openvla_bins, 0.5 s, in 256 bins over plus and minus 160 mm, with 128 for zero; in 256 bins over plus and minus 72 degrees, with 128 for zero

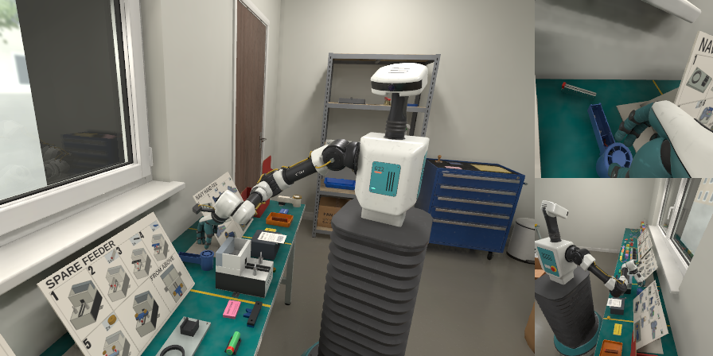R -240 248 1117, -18 97 18, -55 -25 80, 28, tips 15 25 124, 24 68 125, 6 68 125, -10 40 66, -22 39 59. Base. Camera 1424, 4 -96 -27

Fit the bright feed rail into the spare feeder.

68 133 139 122 116 125 76 128 128 128 128 128 128 128 128 128 128 128 128 128 128 128 128 128 128
